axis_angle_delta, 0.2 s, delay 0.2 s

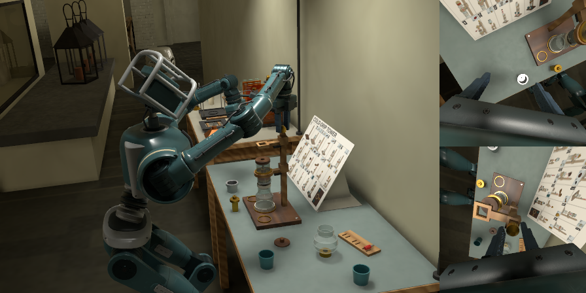R 503 10 347, -1 0 -100, 86 51 -1, 33. L 400 277 269, 20 -15 -97, -61 -79 0, 92. Base. Camera 49 -1575 897, 12 93 -35, 99 -16 -7

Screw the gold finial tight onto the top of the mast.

right position: 0.0 0.0 0.0; rotation: 0.00 -0.01 1.00 49.3
left position: 0.0 0.0 0.0
base: 0.0 0.0 0.0
